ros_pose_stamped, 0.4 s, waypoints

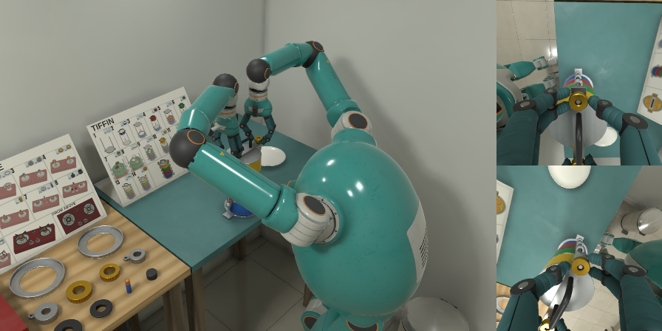R 346 -148 1109, 0 -1 -100, -99 -17 0, 26, tips 0 -22 145, 12 21 146, -12 21 146. L 391 -14 1107, 1 -1 -100, 93 -37 1, 25, tips 0 22 145, 12 -21 146, -12 -21 146. Base. Camera -191 1120 1945, 34 -75 -57, -91 -41 0
right_pose: {position: {x: 0.3458, y: -0.1484, z: 1.1088}, orientation: {x: 0.764, y: -0.645, z: 0.004, w: 0.005}}
right_gripper: {position: 0.0257}
right_thumb: {thumb_x: 0.0000, thumb_y: -0.0217, thumb_z: 0.1448}
right_index: {index_x: 0.0115, index_y: 0.0210, index_z: 0.1464}
right_middle: {middle_x: -0.0115, middle_y: 0.0212, middle_z: 0.1462}
left_pose: {position: {x: 0.3913, y: -0.0144, z: 1.1073}, orientation: {x: 0.828, y: 0.560, z: 0.001, w: 0.007}}
left_gripper: {position: 0.0255}
left_thumb: {thumb_x: 0.0000, thumb_y: 0.0218, thumb_z: 0.1451}
left_index: {index_x: 0.0115, index_y: -0.0208, index_z: 0.1462}
left_middle: {middle_x: -0.0115, middle_y: -0.0207, middle_z: 0.1462}
base: {forward: 0.0000, left: 0.0000, turn_left: 0.000}

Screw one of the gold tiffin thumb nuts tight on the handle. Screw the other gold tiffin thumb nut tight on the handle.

right_pose: {position: {x: 0.3457, y: -0.1474, z: 1.1094}, orientation: {x: 0.896, y: -0.444, z: 0.001, w: 0.004}}
right_gripper: {position: 0.0278}
right_thumb: {thumb_x: 0.0000, thumb_y: -0.0233, thumb_z: 0.1448}
right_index: {index_x: 0.0115, index_y: 0.0220, index_z: 0.1465}
right_middle: {middle_x: -0.0115, middle_y: 0.0214, middle_z: 0.1461}
left_pose: {position: {x: 0.3916, y: -0.0139, z: 1.1078}, orientation: {x: 0.668, y: 0.744, z: 0.002, w: 0.005}}
left_gripper: {position: 0.0279}
left_thumb: {thumb_x: 0.0000, thumb_y: 0.0228, thumb_z: 0.1451}
left_index: {index_x: 0.0115, index_y: -0.0222, index_z: 0.1462}
left_middle: {middle_x: -0.0115, middle_y: -0.0215, middle_z: 0.1461}
base: {forward: 0.0001, left: 0.0000, turn_left: 0.000}
